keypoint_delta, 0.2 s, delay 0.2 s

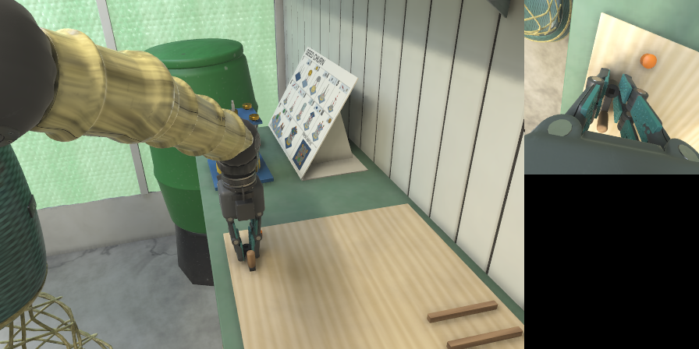R -65 525 680, 0 100 1, 98 0 22, 18. Base. Camera 555, -3 47 88, 100 6 0

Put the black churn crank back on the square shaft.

R500485501517501504482501496 B500500500
